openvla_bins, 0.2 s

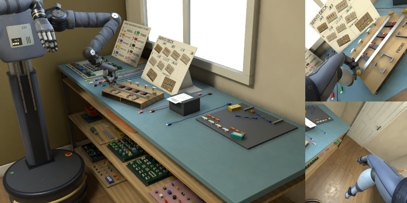R -481 -260 1608, 5 92 40, 52 31 -79, 96, tips 15 -12 123, 21 106 124, 4 106 125, -13 107 122, -28 104 102. L -246 -109 1999, 5 91 41, -89 22 -40, 0, tips 4 -43 120, 24 -60 125, 6 -55 124, -10 -43 56, -22 -42 50. Base. Camera 1544, -5 -92 -40

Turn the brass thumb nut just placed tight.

128 128 128 128 128 128 255 128 128 128 128 128 128 128 128 128 128 128 128 128 128 128 128 128 128 128 138 133 0 128 128 128 128 129 128 128 129 128 128 128 128 128 128 128 128 128 128
